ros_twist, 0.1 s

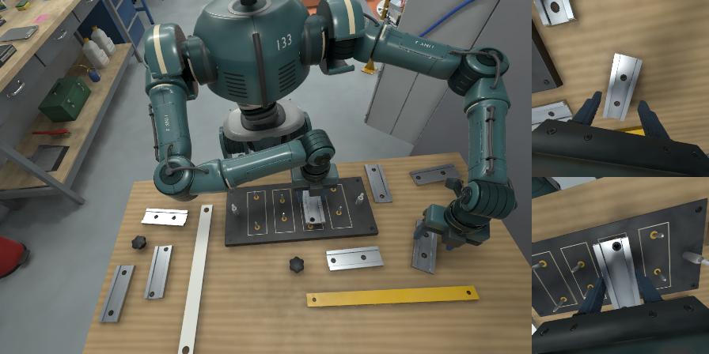R 344 84 979, 0 0 -100, 10 99 0, 51. L 513 354 955, 0 0 -100, 53 85 -1, 64. Base. Camera 679 -38 1601, -57 1 -82, 15 98 -9

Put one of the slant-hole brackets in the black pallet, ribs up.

right_twist: {linear: {x: -0.011, y: -0.009, z: -0.016}, angular: {x: 0.00, y: 0.00, z: 0.00}}
right_gripper: {position: 0.040}
left_twist: {linear: {x: -0.009, y: 0.000, z: -0.030}, angular: {x: 0.00, y: 0.00, z: 0.00}}
left_gripper: {position: 0.064}
cmd_vel: {linear: {x: 0.000, y: 0.000}, angular: {z: 0.00}}
